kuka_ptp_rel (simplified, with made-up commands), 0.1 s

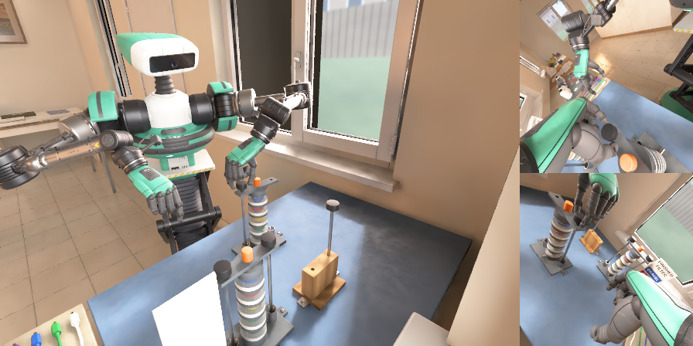R joints 75 53 -65 125 65 -70 29, 453 -74 215, 1 0 -100, 76 64 1, 49, tips 15 3 124, 15 90 125, 6 44 75, -10 40 66, -22 39 59. L joints 111 60 -100 106 125 -64 -48, 451 137 256, -1 -1 -100, -4 100 -1, 22, tips 15 -21 124, 15 -72 126, 7 -44 74, -10 -40 66, -21 -39 59. Torso joints 245. Base. Camera 1095 -56 583, -85 33 -41, 38 92 -5

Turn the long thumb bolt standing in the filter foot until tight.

L: PTP_REL {A1 0.09, A2 -0.01, A3 -0.10, A4 0.00, A5 0.05, A6 0.03, A7 -0.03}
L: GRIP(13.5)
L: SET_thumb({thumb_x 0.0, thumb_y 6.4, thumb_z 0.0})
L: SET_index({index_x 0.0, index_y -7.0, index_z 0.1})
